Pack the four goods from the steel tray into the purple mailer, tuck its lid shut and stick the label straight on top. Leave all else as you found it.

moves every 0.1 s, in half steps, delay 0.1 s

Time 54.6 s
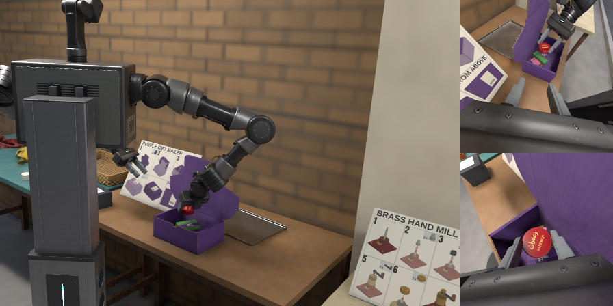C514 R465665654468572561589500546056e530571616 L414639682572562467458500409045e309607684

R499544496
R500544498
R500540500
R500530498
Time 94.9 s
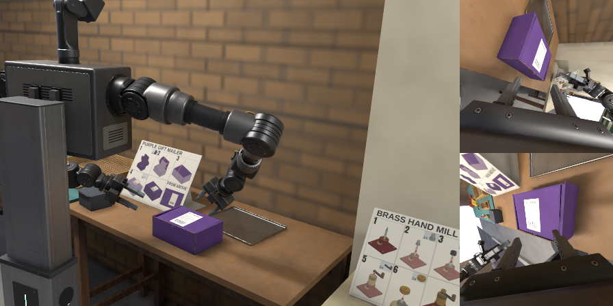C514 R487646621451571550566568469069e526555538 L421653639589546499545414474060e294629648

R538474472
R519486487
hold
hold
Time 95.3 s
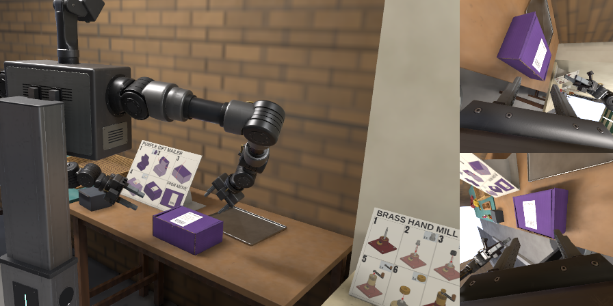C514 R492642618451571550566568469069e526550535 L421653639589546500545414474060e294629648

hold
hold
R500500498
hold
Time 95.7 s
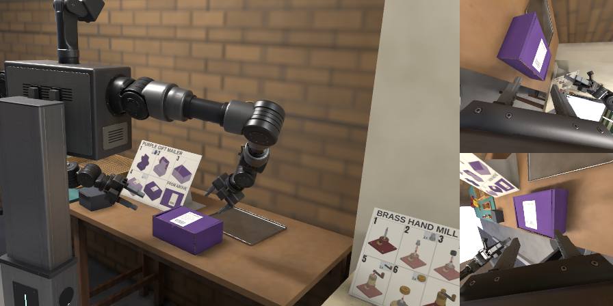C514 R492642618451571550566568469069e526550535 L421653639589546500545414474060e294629648

hold
hold
hold
hold
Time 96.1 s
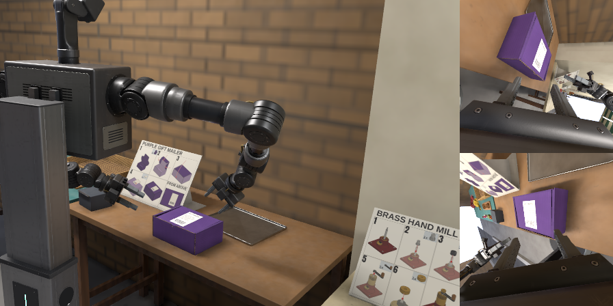C514 R492642617451571550566568469069e526550535 L421653639589546500545414474060e294629648

done
